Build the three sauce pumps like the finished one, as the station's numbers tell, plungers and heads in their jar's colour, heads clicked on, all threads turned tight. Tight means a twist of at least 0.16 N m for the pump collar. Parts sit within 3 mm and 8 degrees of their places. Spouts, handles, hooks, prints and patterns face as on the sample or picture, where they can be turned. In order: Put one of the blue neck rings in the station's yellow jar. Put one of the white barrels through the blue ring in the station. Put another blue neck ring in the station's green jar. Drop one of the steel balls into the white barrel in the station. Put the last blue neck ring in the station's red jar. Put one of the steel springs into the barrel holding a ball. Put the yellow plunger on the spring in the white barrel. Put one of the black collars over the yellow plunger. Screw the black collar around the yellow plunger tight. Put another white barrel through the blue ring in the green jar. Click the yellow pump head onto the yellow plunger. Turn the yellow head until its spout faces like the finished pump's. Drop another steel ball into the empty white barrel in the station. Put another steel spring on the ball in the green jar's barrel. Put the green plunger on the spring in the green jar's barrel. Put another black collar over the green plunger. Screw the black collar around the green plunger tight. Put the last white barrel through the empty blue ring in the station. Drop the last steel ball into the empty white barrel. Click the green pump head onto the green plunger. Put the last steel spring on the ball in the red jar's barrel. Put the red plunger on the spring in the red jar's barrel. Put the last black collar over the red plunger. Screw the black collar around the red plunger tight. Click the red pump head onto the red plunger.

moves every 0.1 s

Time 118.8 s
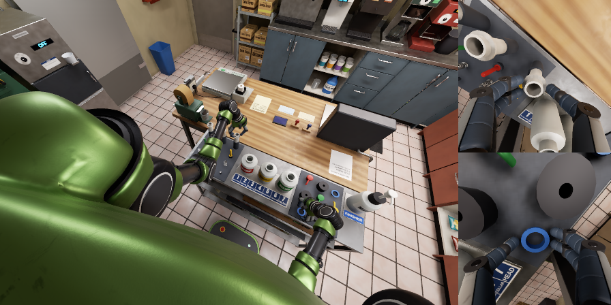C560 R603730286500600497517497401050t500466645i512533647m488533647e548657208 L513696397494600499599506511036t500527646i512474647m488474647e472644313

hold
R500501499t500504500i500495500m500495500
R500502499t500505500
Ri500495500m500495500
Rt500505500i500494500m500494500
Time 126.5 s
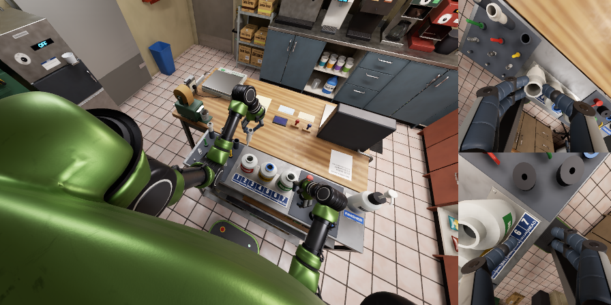C560 R589697296500600498525498403054t500463645i512534646m488535647e550657207 L530659375494600500599506511020t500519644i512483646m488481646e480646308

R554516457 L541487446
R556517459499501499500 L541488446t500483494i500512496m500515495
R557519462 L541489446
R559520465 L540490447t500482493i500513495m500517494
R560521468 L538492450
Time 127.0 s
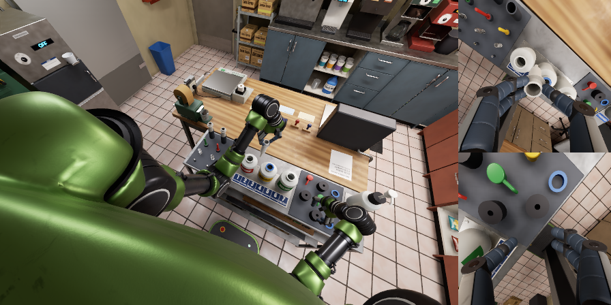C560 R612704279500600497524497403054t500463645i512534646m488535647e549657211 L548655353493600500599507511020t500519644i512483646m488481646e486647299

R560523471 L534495455t500481491i500515494m500518493
R556526476 L524500467
R549528481 L515503479t500479491i500516494m500519493
R534526488500501499500 L506504490
R519521494
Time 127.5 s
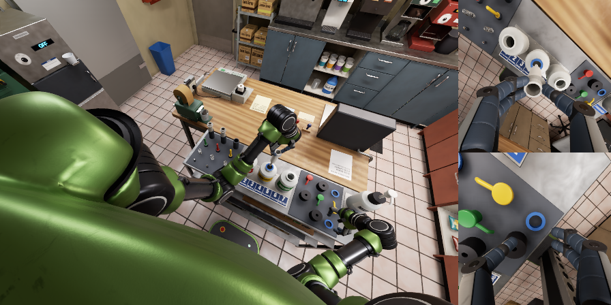C560 R633714270500600497524497403054t500463645i512534646m488535647e560657218 L558654340493600500599507511019t500518644i512483646m488481646e489648294

R506513498
R501506499
L498499499
hold
hold
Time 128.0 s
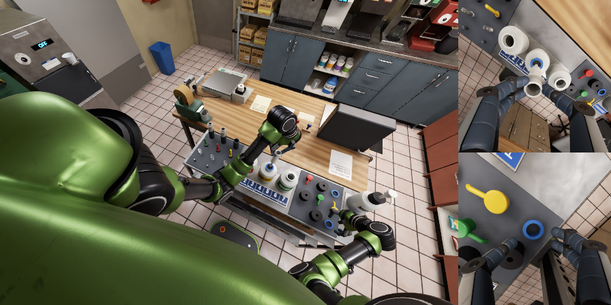C560 R637719269501600497523497403054t500463645i512534646m488535647e561657219 L558655339494600499599506511019t500518644i512483646m488481646e489648294

hold
hold
hold
R498498501 L498499500
hold
L498499500
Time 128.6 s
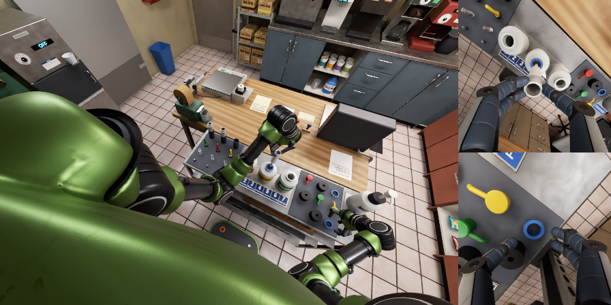C560 R637719270501600497523497403054t500463645i512534646m488535647e561657219 L558655340494600499599506511019t500518644i512483646m488481646e489648294

hold
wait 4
R498505500 L498504500
R498512500 L497510500500500499500
R498522500 L497522501
R499528500 L497532502499500499500
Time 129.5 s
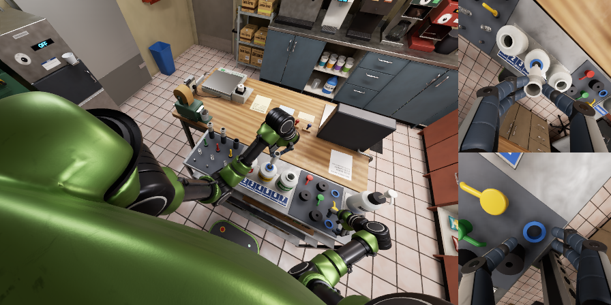C560 R636724270501600497523497403054t500463645i512534646m488535647e562657219 L558659340494600499599506511019t500518644i512483646m488481646e487649293

R499526500 L497537501499500499500
R499521499500500500500 L497537500
R498512499 L498530500
L498522499
L498515499
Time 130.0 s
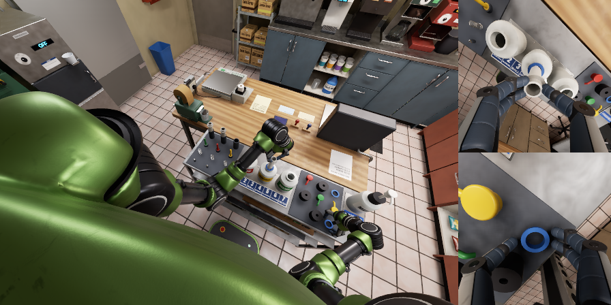C560 R636731270501600497523497403054t500464645i512534646m488535647e563657219 L557672340495600498599505511019t500518644i512483646m488481646e482651289

Rt500501501 L498511499
L499507500
hold
hold
R499501499
R499501499499500500500 L499499499
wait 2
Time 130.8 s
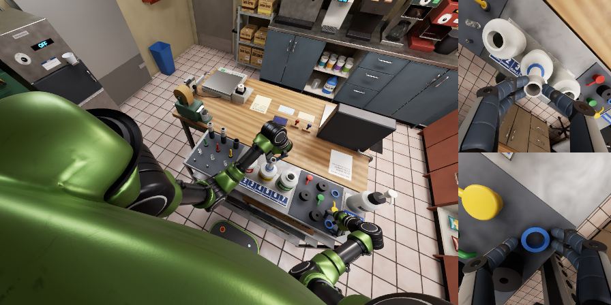C560 R637730270501600497523497403053t500464646i512534646m488535647e563657219 L558675340495600498599505511019t500518644i512483646m488481646e481652288

hold
L499504499
L499511499
L499522499
L499531500
L499535500
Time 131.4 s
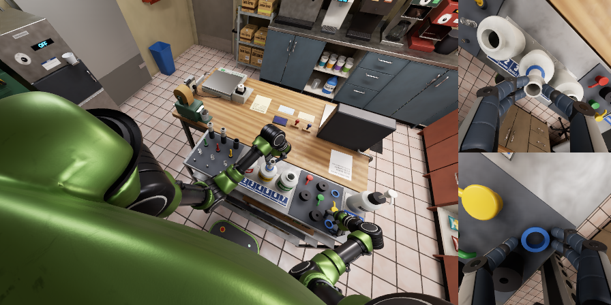C560 R637730270501600497523497403053t500464646i512534646m488535647e563657219 L558680340495600498599505511019t500518644i512483646m488481646e480653287

L499534500
L499526499
L499517499
L499509499
Rt500500499
